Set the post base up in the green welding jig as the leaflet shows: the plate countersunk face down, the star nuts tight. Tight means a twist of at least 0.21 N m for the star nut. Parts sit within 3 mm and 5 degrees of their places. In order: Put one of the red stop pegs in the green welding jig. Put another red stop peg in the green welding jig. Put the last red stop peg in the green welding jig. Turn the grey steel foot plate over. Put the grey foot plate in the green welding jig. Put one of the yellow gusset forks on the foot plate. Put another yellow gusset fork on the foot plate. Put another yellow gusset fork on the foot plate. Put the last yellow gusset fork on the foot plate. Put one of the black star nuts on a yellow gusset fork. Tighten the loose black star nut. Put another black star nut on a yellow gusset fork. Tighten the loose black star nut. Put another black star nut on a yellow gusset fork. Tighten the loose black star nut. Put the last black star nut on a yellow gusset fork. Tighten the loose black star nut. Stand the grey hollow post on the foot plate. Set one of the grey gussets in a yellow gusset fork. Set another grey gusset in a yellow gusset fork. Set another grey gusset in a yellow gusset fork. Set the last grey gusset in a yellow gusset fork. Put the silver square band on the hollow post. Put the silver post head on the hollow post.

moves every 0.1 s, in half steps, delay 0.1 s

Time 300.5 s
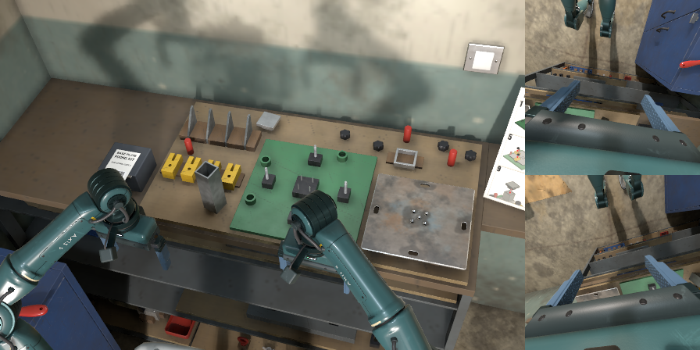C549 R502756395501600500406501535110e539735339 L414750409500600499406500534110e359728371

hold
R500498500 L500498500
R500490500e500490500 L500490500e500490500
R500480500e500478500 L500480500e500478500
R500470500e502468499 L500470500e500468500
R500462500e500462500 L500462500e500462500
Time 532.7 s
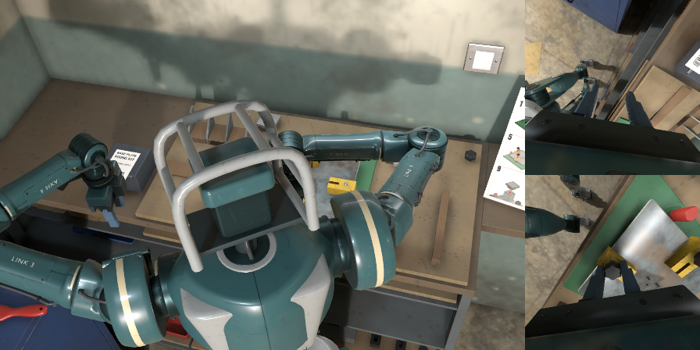C549 R492800474500600500453500588028e567748469 L390770453501600499504501600048e344710394

R504500502500612500500
R504500502500610500500
R503500500500610500500
R503500500499612498500
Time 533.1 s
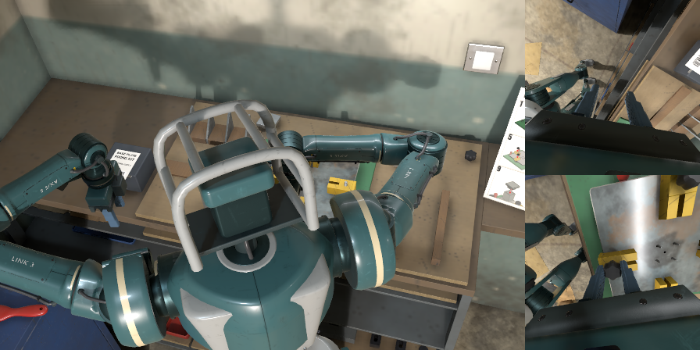C549 R492800474500600500533500594028e567751468 L390770453501600499504501600048e344710394

R503500500500612500500
R503500500500610500500
R503500500499610498500
R502500499500612500500e499506498
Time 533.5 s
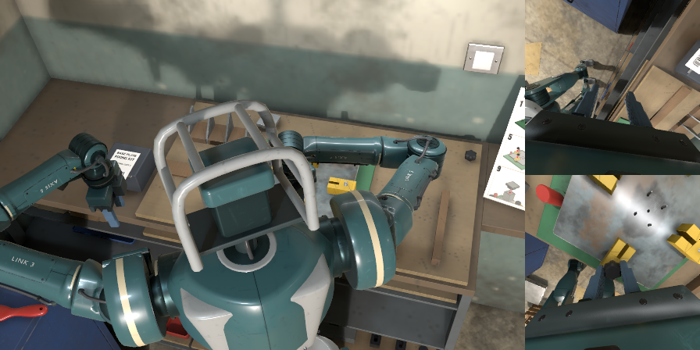C549 R492800474500600500592500540028e566754468 L390770453501600499504501600048e344710394

R502500499500612500500
R502500499500610500500
R502500499500610500500
R500500500500612500500
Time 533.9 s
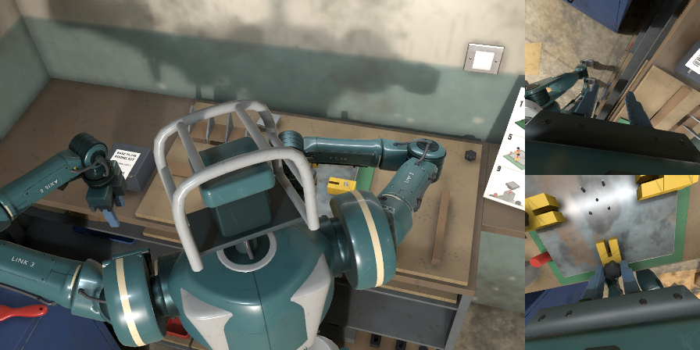C549 R492801474500600500595500469028e566756467 L390770453501600499504501600048e344710394

R500500500500610500500
R500500500500602500500
R500500500500566500500
hold
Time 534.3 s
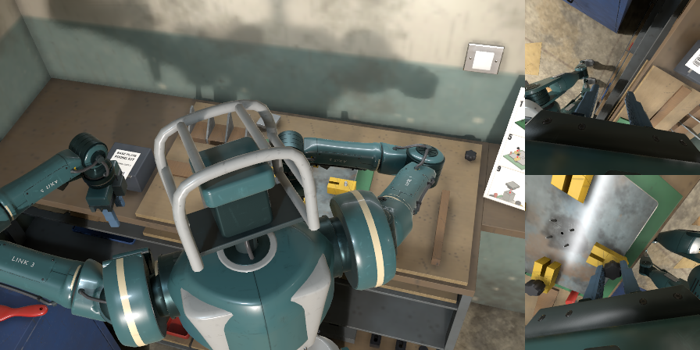C549 R492801474500600500543500410028e565759466 L390770453501600499504501600048e344710394

hold
hold
R500500500500454500514
R500500500500410500510
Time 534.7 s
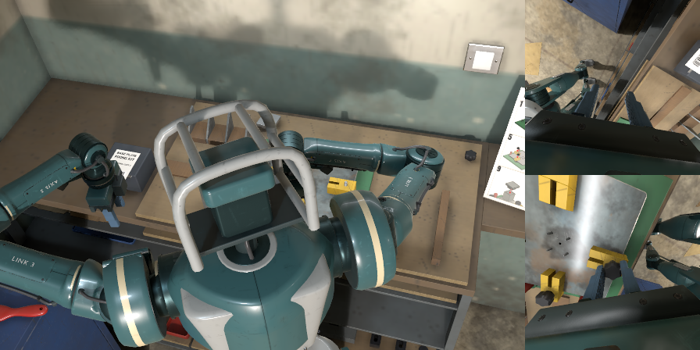C549 R492801474500600500525500403028e565760466 L390770453501600499504501600048e344710394

R500500500500392500500e506480505
R500500500500390500500
R500500500500388500500
R500500500500388500500
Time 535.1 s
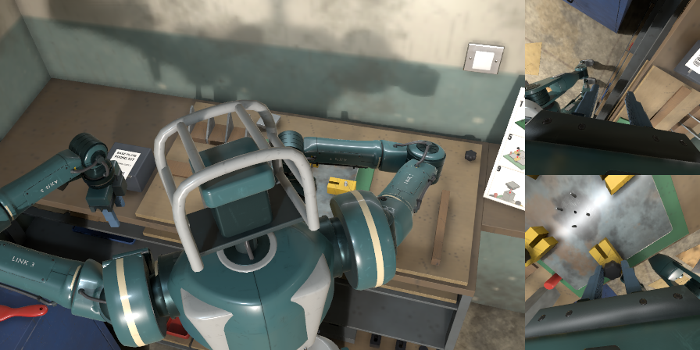C549 R492801474500600500577500436031e566756467 L390770453501600499504501600048e344710394

R500500500500390500500
R500500500500390500500
R500500500500390500500
R500498500500390500500
